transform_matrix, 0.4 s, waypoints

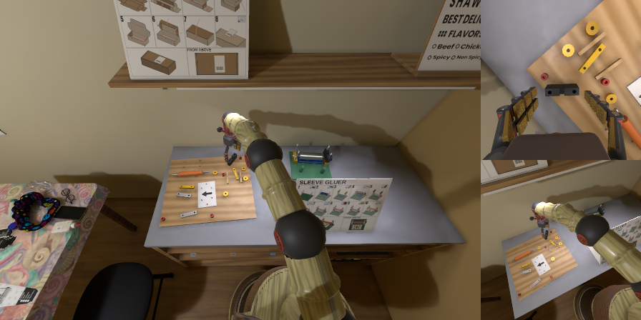R 731 418 78, 1 0 -100, -95 32 -1, 102. Base. Camera 55 214 931, 60 13 -79, 22 -98 0
matrix: -0.318 -0.948 0.010 0.731 -0.948 0.318 0.004 0.418 -0.008 -0.008 -1.000 0.078; gripper: 0.102
base: 0.000 0.000 0.000

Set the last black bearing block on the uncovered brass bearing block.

matrix: -0.318 -0.948 0.010 0.727 -0.948 0.318 0.004 0.418 -0.007 -0.009 -1.000 0.048
